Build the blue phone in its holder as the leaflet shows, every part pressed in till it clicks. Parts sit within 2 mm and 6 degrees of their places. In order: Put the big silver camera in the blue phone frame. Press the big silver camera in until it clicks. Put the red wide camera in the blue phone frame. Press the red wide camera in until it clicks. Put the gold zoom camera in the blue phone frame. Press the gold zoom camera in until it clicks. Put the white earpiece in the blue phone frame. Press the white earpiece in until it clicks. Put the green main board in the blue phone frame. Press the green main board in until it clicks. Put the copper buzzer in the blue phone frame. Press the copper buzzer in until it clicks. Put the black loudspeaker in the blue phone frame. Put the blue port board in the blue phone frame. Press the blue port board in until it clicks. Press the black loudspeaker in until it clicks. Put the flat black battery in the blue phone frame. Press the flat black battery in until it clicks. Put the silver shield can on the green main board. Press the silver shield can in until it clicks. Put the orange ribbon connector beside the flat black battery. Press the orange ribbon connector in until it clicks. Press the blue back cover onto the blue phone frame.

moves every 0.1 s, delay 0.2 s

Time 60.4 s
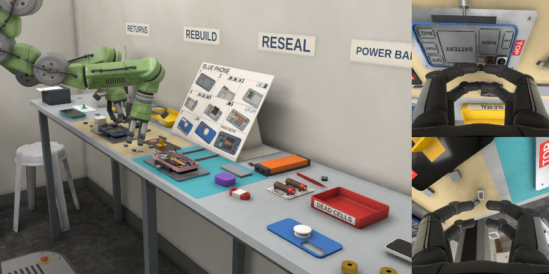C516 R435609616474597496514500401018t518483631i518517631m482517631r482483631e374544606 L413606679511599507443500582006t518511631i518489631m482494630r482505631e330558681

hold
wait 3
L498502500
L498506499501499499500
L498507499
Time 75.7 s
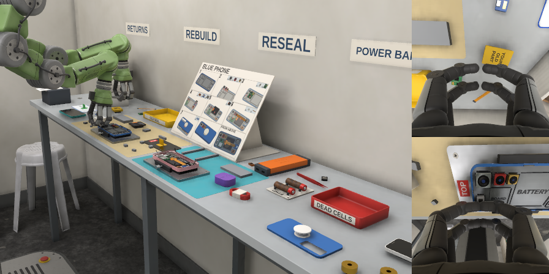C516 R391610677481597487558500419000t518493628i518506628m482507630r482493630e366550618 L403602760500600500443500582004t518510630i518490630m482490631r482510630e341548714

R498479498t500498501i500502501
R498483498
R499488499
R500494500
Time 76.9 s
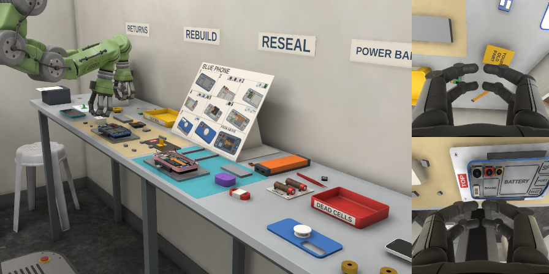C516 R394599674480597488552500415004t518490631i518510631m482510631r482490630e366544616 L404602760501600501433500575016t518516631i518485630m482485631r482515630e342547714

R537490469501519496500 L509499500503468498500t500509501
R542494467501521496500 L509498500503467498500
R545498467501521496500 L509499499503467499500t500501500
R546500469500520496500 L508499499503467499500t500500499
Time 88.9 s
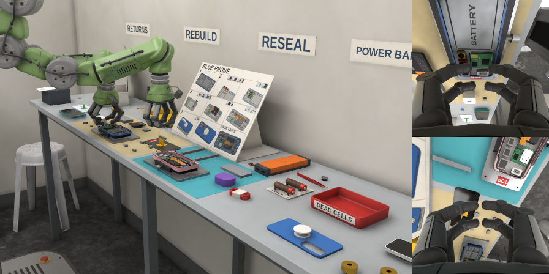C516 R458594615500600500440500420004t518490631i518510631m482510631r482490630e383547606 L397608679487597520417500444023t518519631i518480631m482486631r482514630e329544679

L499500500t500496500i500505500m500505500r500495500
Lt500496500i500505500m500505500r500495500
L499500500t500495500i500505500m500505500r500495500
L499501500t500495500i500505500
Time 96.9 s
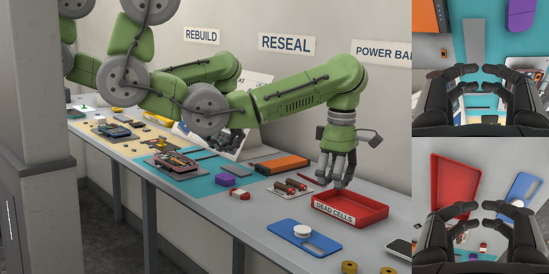C516 R569595487500600500441500419004t518490631i518510631m482510631r482490630e493547477 L510602574500600500416500446004t518510631i518489631m482490631r482510631e434546559

hold
hold
hold
hold
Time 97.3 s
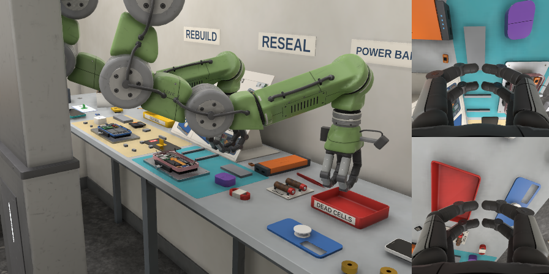C516 R570594486500600500441500419004t518490631i518510631m482510631r482490630e494547476 L511602573500600500416500446004t518510631i518489631m482490631r482510631e435546558

hold
L499499499
hold
hold
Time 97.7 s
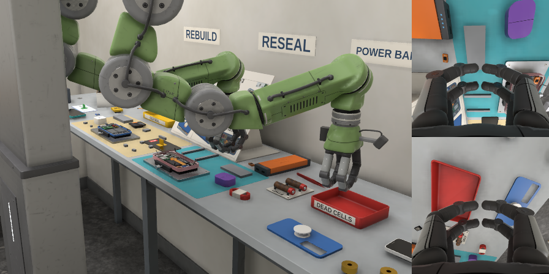C516 R570595486500600500441500419004t518490631i518510631m482510631r482490630e495547476 L511602573500600500416500446004t518510631i518489631m482490631r482510631e436546558

hold
L508499507503503501500t500505500i500496500m500495500r500505500
L518499513505506503500t500507500i500494500m500493500r500507500
L527499517507509504500
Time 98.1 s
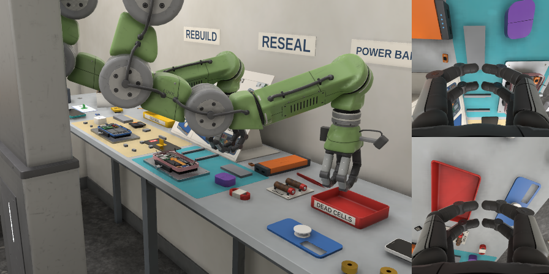C516 R570594486500600500441500419004t518490631i518510631m482510631r482490630e495547476 L512602574499600502415500447006t518511631i518489631m482489631r482511631e437546558

L530502519508509504500
L526507518506506502500
L519512514503503501500
L514514511
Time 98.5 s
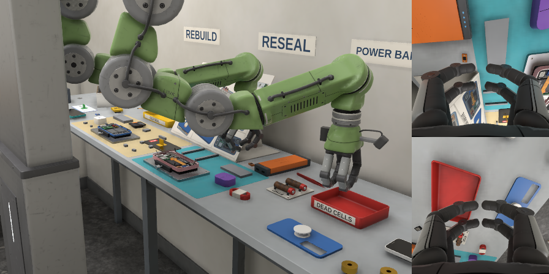C516 R570595486500600500441500419004t518490631i518510631m482510631r482490630e495547476 L524603582494599511410499457017t518516631i518484631m482483631r482516631e452543561

L510513508501501499500
L505508505
hold
hold
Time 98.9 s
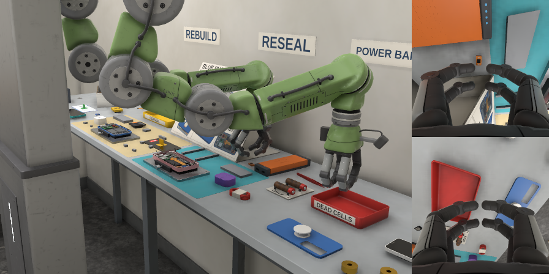C516 R570594486500600500441500419004t518490631i518510631m482510631r482490630e494547476 L529609586494599513409500459017t518517631i518483631m482483631r482517631e457543562

hold
hold
L499502500503500501500
L499505500506500502500
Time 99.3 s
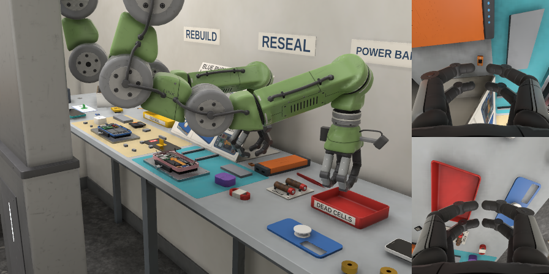C516 R570594486500600500441500419004t518490631i518510631m482510631r482490630e494547476 L529609586494599513409500459017t518517631i518483631m482483631r482517631e457544562

L500508499507500503500
L500510499507500503500
L499511500
L499511500
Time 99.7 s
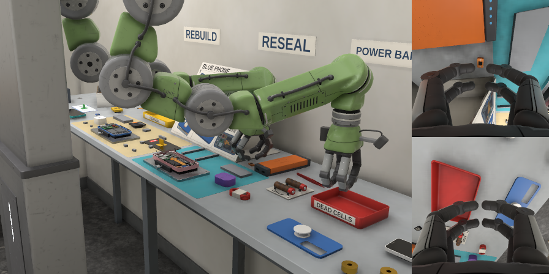C516 R570594486500600500441500419004t518490631i518510631m482510631r482490630e494547476 L529612586490597522409500459017t518517631i518483631m482483631r482517631e460544560

L498507501
hold
hold
Lt500496500i500503500m500503500r500497500
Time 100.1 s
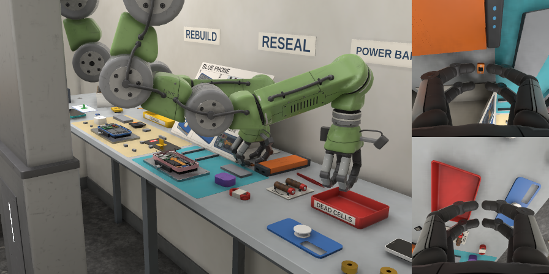C516 R570594486500600500441500419004t518490631i518510631m482510631r482490630e494547476 L529616586490597523409500459017t518517631i518483631m482483631r482517631e460545560

Lt500493500i500506500m500505500r500495500
Lm500505500r500495500
Lt500496500i500506500m500505500r500495500
Lt500502499i500501499m500505500r500495500
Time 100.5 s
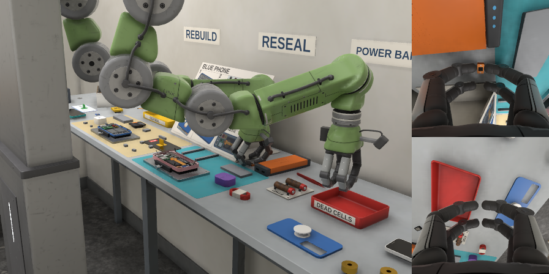C516 R570594486500600500441500419004t518490631i518510631m482510631r482490630e495547476 L529615586490597523409500459008t518511631i518487631m482487631r482513631e460545560

Lm500505500r500495500
Lm500505500r500495500
Lt500499500i500502499m500501499r500499499
Lt500497499i500505498m500503497r500497497
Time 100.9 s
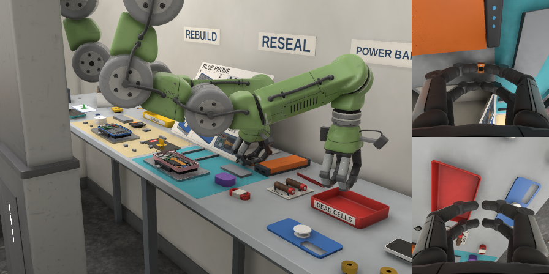C516 R570594486500600500441500419004t518490631i518510631m482510631r482490630e494547476 L529616586490597523409500459008t518513630i518488631m482493631r482507631e460545560

Lt500495498i500506497m500505496r500495496
L499499500t500496498
L499496500t500496498i500507497
L499492500t500495497i500508496m500505497r500495497
L499488500t500496498i500505498m500503499r500497499
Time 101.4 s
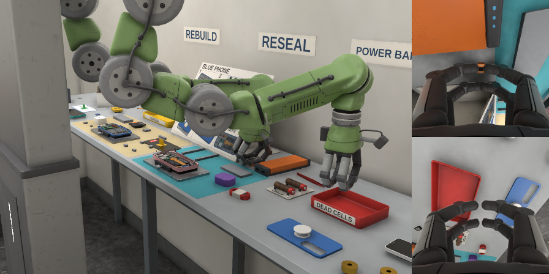C516 R570594486500600500441500419004t518490631i518510631m482510631r482490630e494547476 L529615586490597523409500459007t518512630i518489630m482494629r482506629e460545560

L498484500t500497498m500502499r500498499
L498483500
L499485500
L499491500t500497499
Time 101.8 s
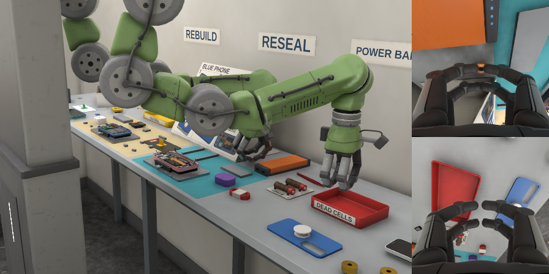C516 R570594486500600500441500419004t518490631i518510631m482510631r482490630e495547476 L529610586490597523409501459006t518512631i518489631m482493629r482506630e459543560

hold
hold
R501499513501508501500t500498500i500503500m500503500r500497500 L489494493
R503499528501516501500t500492500i500508500m500509500r500491500 L477487486501499500500
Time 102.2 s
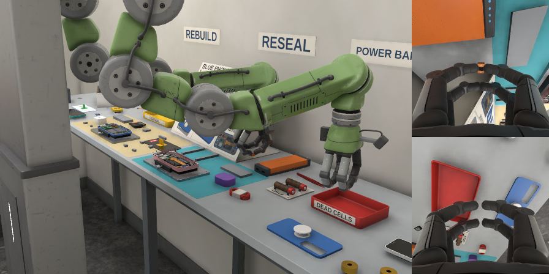C516 R570594486500600500441500419004t518490631i518510631m482510631r482490630e495547476 L529607586490597523409500459006t518512631i518489631m482493629r482506630e459542560

R505498542502524501500t500491500i500509500m500509500r500491500 L464482487501498501500t500497498m500503499r500497499
R506498550503530502500t500494500 L455480495500498501500i500506496m500504498r500496498e462504495
R507498554503532502500e513502510 L453482513500498501500t500496497i500507496m500505498r500495498e462506500
R508498556504533501500 L456487530500498501500t500495497m500505497r500494497
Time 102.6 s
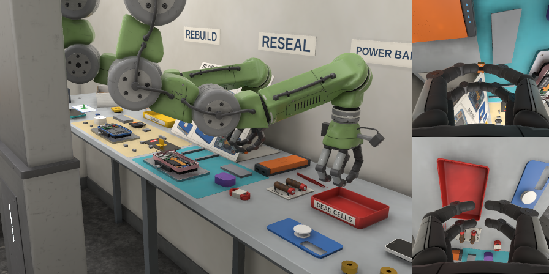C516 R572594499498600503422500438020t518482631i518518631m482518631r482482630e501548481 L519601581490597524410501457006t518512631i518489631m482493630r482506630e446544557

R509497556504533501500 L461491541500498501500i500508496m500506497
R509498555504533501500 L463495545500498501500t500494496i500509495m500507496r500493496
R509500552504532500500 L465496547
R508502549505530499500 L464497546500499501500
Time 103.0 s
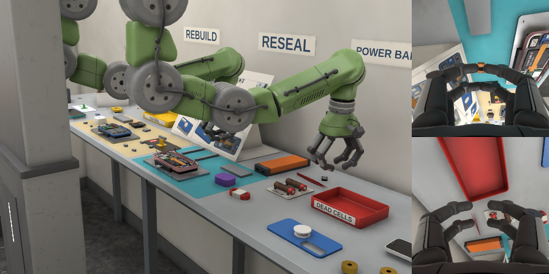C516 R576594523498600508402500482023t518481631i518520631m482519631r482481630e509548490 L501596595489597523411501455006t518512631i518489631m482494629r482506630e433546560

R506505541504522499500 L463498545500498501500
R504509533503514499500 L462498543
R503514526502508499500 L460499542500499500500
R502516522501504499500 L459499540500499500500
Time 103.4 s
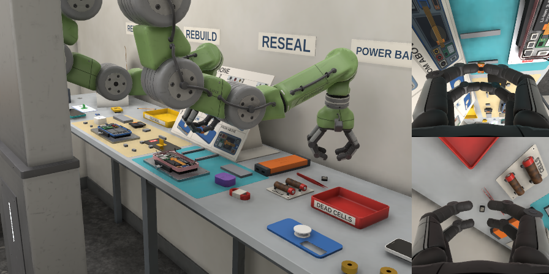C516 R580597544502599512402500522023t518481631i518520631m482519631r482481630e513549498 L484595617488597522412500453006t518512631i518489631m482494629r482506630e427547563

R502518520501502499500 L457500538501498500500
R501519520 L456501536501498500500
R501518517 L453502533
R501515514 L452502530500498500500
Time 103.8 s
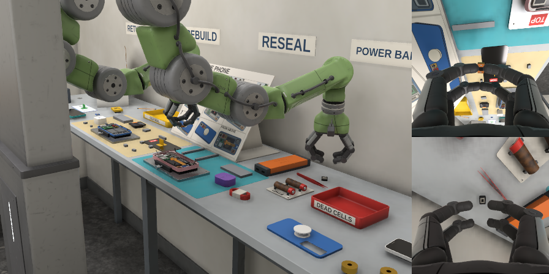C516 R581604554503599513403500526023t518481631i518520631m482519631r482481630e515549503 L466596634488597521413500451006t518512631i518489631m482494629r482506630e422549565

R500508508 L450504527
L449505525501498501500
L448507521501497501500
L448508518
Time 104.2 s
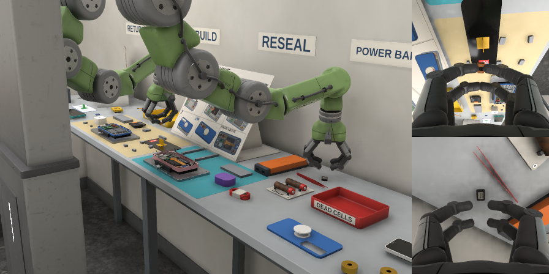C516 R582609558504599513403500526023t518481631i518520631m482519631r482481630e516548505 L445597646488597520414500449006t518512631i518489631m482494629r482506630e418551566

L449510515501498501500
L452511512501497501500
L459512508502497501500
L466511505502498501500
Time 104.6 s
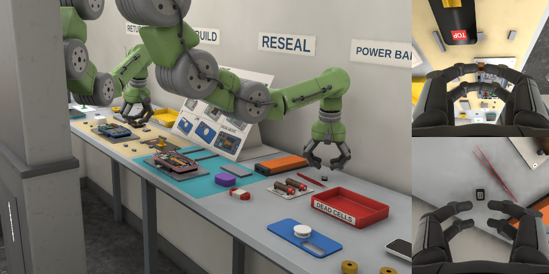C516 R582609558504599514403500526023t518481631i518520631m482519631r482481630e516548505 L426601653487597520416500446006t518512631i518489631m482494629r482506630e415554567

L471510503
L477507502501499501500t500495497i500508496m500505497r500495497
L487504501t500497498i500505497m500503498r500497498
L495501500m500502499r500498499
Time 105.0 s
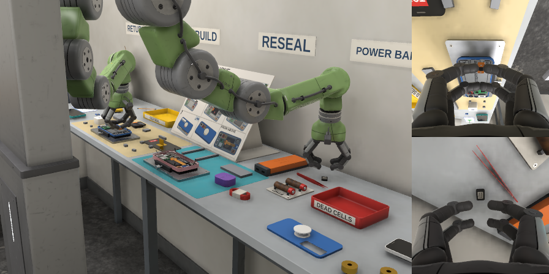C516 R582609558504599514403500526023t518481631i518520631m482519631r482481630e516548505 L411606656486597521417500444006t518512631i518489631m482494629r482506630e413556566

hold
Re501498501 Le500506502
Li500505498
hold
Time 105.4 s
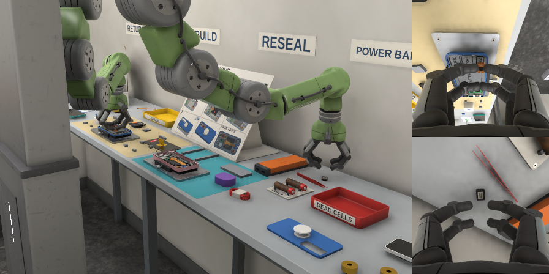C516 R582609558504599513403500526023t518481631i518520631m482519631r482481630e516548505 L410607656485597522417500444006t518512631i518489631m482493630r482506630e412557566

L500499499
hold
hold
hold
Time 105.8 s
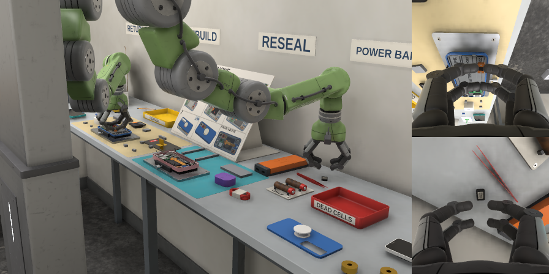C516 R582609558504599513403500526023t518481631i518520631m482519631r482481630e516548505 L410607656485597522417500444006t518512631i518489631m482493630r482506630e412558566

hold
hold
L500499498
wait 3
Re501493501 L501502499e500494500
L501505499e500495500
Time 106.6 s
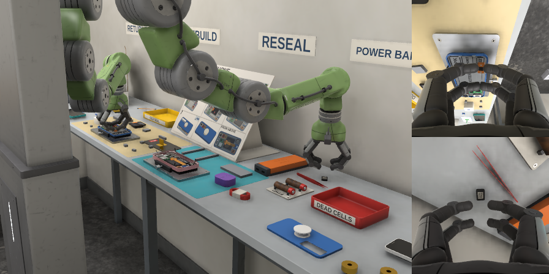C516 R582609558504599514403500526023t518481631i518520631m482519631r482481630e516548505 L410607656485597522417500444006t518512631i518489631m482493630r482506630e412558566

L501507499
R499501499 L500507498
hold
Lt500498499i500504497m500502499r500498499
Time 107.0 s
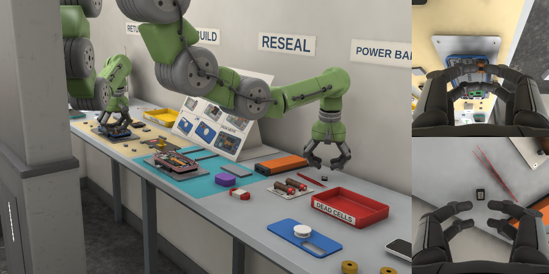C516 R582609558504599513403500526023t518481631i518520631m482519631r482481630e516546505 L411609656485597522417500444006t518512631i518489631m482493630r482506630e412557566

Lt500499500i500501499m500501500r500499500
Lt500501500i500499500m500499500r500501500
Lt500502500i500498500m500499500r500501500
Lt500503500m500498500r500502500
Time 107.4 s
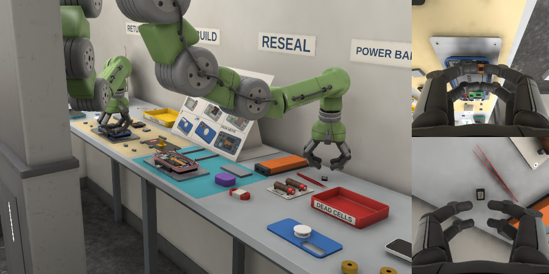C516 R582609558504599513403500526023t518481631i518520631m482519631r482481630e516546505 L410610656485597522417500444007t518512631i518489631m482493630r482506630e412557565

Lt500503500i500496500m500493500r500507500
Lr500507500
hold
hold
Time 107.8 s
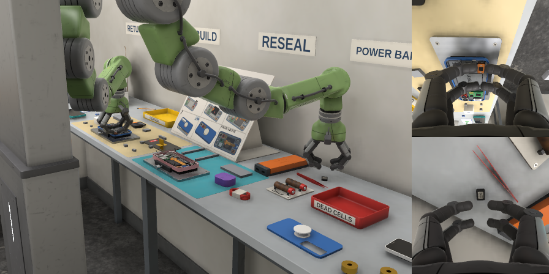C516 R582609558504599514403500526023t518481631i518520631m482519631r482481630e516546505 L410610656485597522417500444013t518515631i518486631m482489630r482511630e412557565

hold
Lt500499500
L500497499499500500500
L499494500499500499500
L497494503499500499500
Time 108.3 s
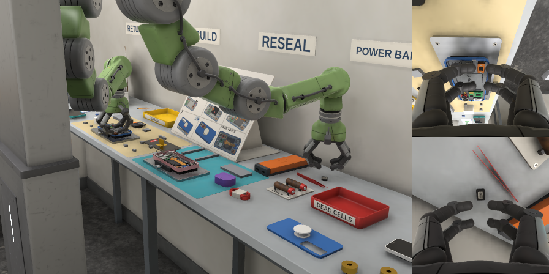C516 R582609558504599513403500526023t518481631i518520631m482519631r482481630e516546505 L410609655485597521417500444014t518515631i518485631m482485630r482514630e412557566

L494496505t500497500i500503499m500502500r500497500
L495497504t500495500i500506499m500504500r500495500
Lm500504501
L500500500t500496500i500505500m500504500r500495500
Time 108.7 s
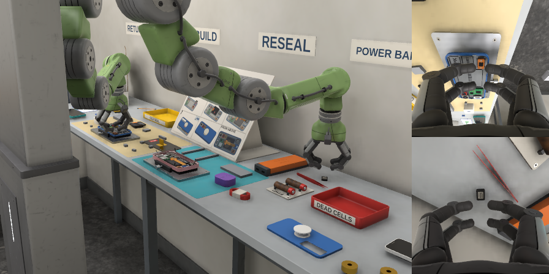C516 R582609558504599514403500526023t518481631i518520631m482519631r482481630e516546505 L409607657486597520417500444011t518513631i518486631m482486630r482513630e412556568

L500501499t500496500i500505500m500505500r500495500
L500502499t500496500i500505500m500505500r500495500
L499502499t500496500i500504500m500505500r500496500
L499504499t500499499i500503499m500503499r500497499
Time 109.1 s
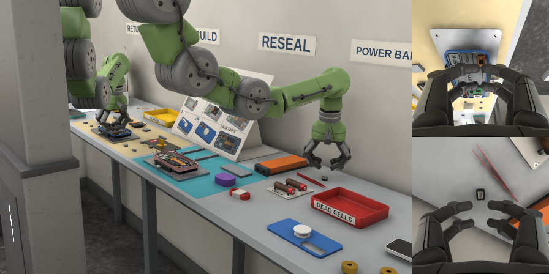C516 R582609558504599513403500526023t518481631i518520631m482519631r482481630e516546505 L409608657486597520417500444000t518507631i518493631m482492631r482507631e412556568

L499506499t500498498i500504498m500504498r500496498
L500510499t500498498i500505497r500495497
L500514499t500496498i500507497m500507496r500493496
L500517498t500494498i500509496m500509494r500491494
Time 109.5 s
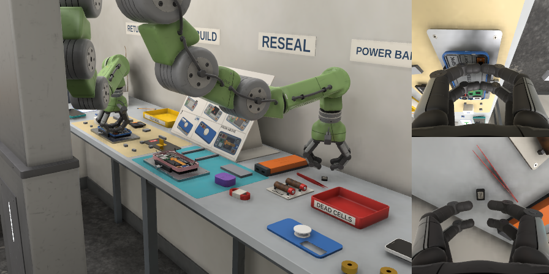C516 R582609558504599514403500526023t518481631i518520631m482519631r482481630e516546505 L409609658486597520417500444000t518506630i518494630m482493631r482506631e412556568

L500520497
Lr500491495
Lt500495500
L500513497t500497501i500505500m500506497r500495497
